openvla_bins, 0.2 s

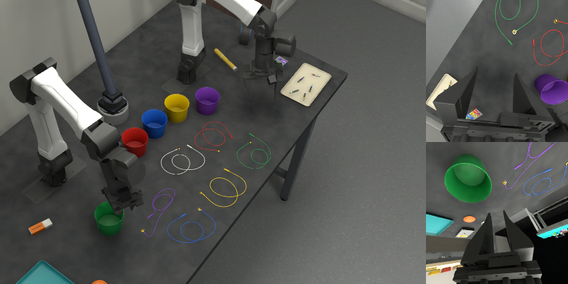R -233 177 1593, 19 83 52, 89 -37 26, 26. L 159 -144 1920, 0 80 60, -100 -1 2, 75. Camera 1457, 10 -65 -76

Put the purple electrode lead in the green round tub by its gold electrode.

150 144 148 146 95 129 87 128 128 128 128 128 128 255
